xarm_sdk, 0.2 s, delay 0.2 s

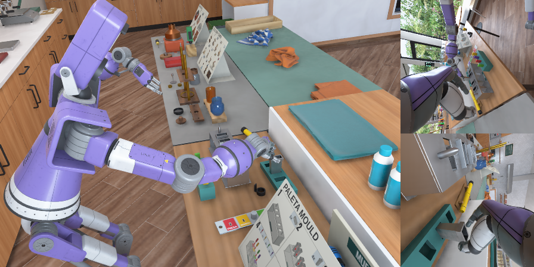R 742 -163 101, 69 -11 -72, 16 99 0, 24, tips 14 20 124, 15 74 126, 6 44 74, -10 41 66. L 415 292 293, 64 0 -77, 0 100 0, 20, tips 15 -23 124, 15 -71 125, 7 -43 74, -10 -40 66. Base. Camera 104 -1106 926, 28 80 -53, 92 -38 -8
right.set_servo_cartesian([742.2, -163.1, 100.6, 179.7, 44.0, 170.7])
right.set_gripper_position(213)
right.move_thumb(14.5, 19.6, 124.3)
right.move_index(14.8, 73.7, 125.7)
right.move_middle(6.1, 43.7, 74.1)
right.move_ring(-10.2, 40.6, 66.1)
left.set_servo_cartesian([415.5, 291.9, 292.6, 179.9, 39.9, -179.8])
left.set_gripper_position(174)
left.move_thumb(14.8, -22.5, 123.9)
left.move_index(15.1, -71.1, 125.3)
left.move_middle(6.6, -43.3, 74.4)
left.move_ring(-9.7, -39.9, 65.8)
base.move(0.0, 0.0, 0.0)

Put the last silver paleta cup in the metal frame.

right.set_servo_cartesian([742.3, -163.1, 96.2, 179.7, 44.0, 170.7])
right.set_gripper_position(166)
right.move_thumb(14.5, 24.1, 124.3)
right.move_index(14.8, 68.2, 125.7)
right.move_middle(6.5, 43.8, 74.7)
right.move_ring(-10.2, 40.6, 65.7)
left.set_gripper_position(173)
left.move_index(15.0, -70.9, 125.2)
left.move_middle(6.6, -43.4, 74.6)
left.move_ring(-9.8, -39.9, 65.9)
base.move(0.2, 0.2, 0.0)
